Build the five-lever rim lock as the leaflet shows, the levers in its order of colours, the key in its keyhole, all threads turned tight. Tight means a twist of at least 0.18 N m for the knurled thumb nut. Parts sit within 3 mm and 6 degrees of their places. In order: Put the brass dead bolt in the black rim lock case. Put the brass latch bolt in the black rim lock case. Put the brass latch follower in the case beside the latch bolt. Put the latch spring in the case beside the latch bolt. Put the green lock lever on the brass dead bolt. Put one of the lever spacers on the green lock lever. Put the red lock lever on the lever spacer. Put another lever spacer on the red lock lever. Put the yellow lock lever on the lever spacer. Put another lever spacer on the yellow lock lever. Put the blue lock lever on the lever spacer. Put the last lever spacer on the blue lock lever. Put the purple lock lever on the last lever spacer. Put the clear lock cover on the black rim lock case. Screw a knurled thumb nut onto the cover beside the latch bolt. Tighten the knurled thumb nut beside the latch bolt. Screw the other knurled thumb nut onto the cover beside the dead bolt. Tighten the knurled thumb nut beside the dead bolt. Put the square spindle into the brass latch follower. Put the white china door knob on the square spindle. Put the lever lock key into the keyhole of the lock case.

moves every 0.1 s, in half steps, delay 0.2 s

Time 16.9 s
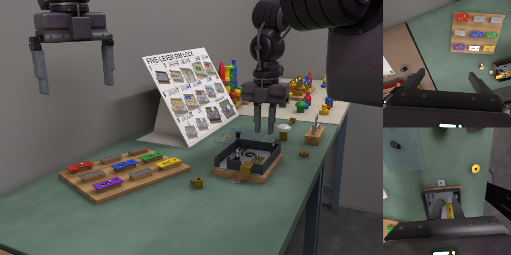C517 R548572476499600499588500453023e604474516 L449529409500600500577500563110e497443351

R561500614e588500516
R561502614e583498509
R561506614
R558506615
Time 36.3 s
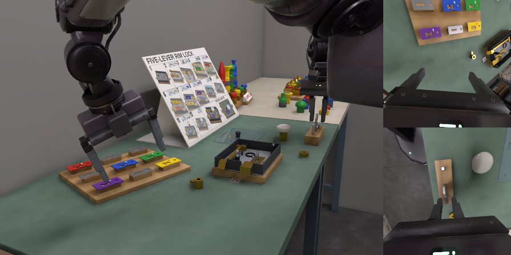C517 R599578521500600499412500547022e666479517 L474566409526593526586465537110e493482328

L572520562510538503500
L568514560509540505500e467534546
L563510553508540506500e467522551
L559506544506540510500e468506553
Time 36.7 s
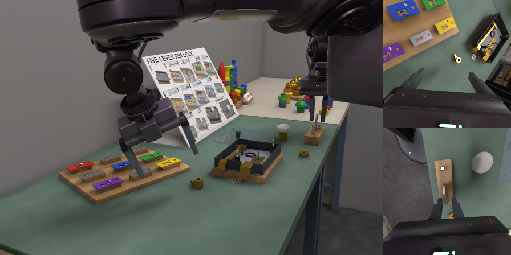C517 R599578521500600499412500547022e667479517 L489572424533591525593464508110e486493335

L553504536504540513500e468498558
L546502528503540515500e470490559
L537502519501538516500e479484554
L529500513501536516500e480480553
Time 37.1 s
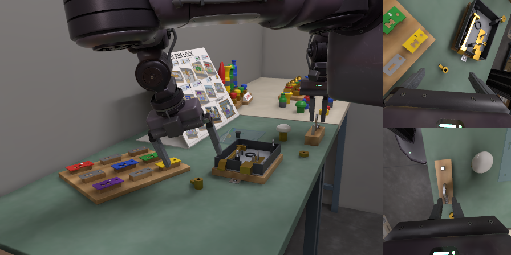C517 R599578521500600499412500547022e666479517 L501574434532593518593472477110e479495347

L521500506500534518500e486474549
L512502499498532517500e488470545
L505500496497528519500e492466543
L499498493497526519500e494464538
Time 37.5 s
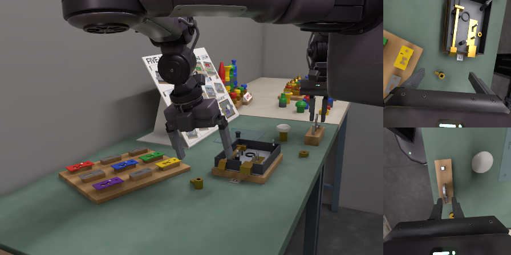C517 R599578521500600499412500547022e667479517 L507574437524597510586484452110e475491358

L495498493496522516500e497466537
L491498491496520516500e499468533
L489496490496518516500e500470527
L488496489495514513500e502474523
